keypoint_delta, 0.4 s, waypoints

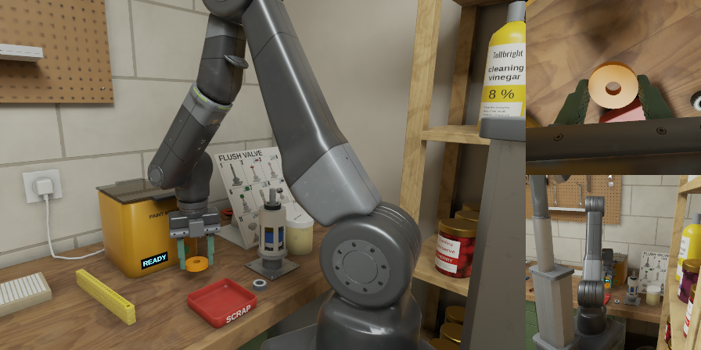R -155 359 697, 1 100 0, 95 -1 31, 53. Base. Camera 417, 0 21 98, 100 0 0

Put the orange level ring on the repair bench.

R498544499508500504489501497 B500500500
